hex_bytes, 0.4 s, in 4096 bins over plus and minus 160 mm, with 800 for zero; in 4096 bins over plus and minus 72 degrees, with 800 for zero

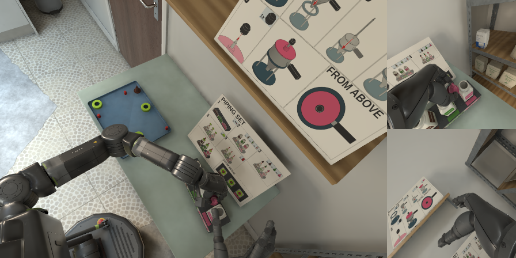R 171 514 43, 21 -11 97, 94 -26 -23, 96, tips 15 -12 123, 21 106 124, 4 106 125, -13 107 122, -28 104 102. L 185 851 137, 9 93 -35, -98 1 -21, 8, tips 15 -31 124, 15 -63 125, 6 -45 63, -10 -43 56, -22 -42 51. Base. Camera 1067, 11 89 44, 99 -13 0

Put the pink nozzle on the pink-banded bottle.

7FE8087F48008008000008008008008008008008008008008008008008008008008CC6CC9F478C7F18E8FFF800800800800800800800800800800800800800800800800800800
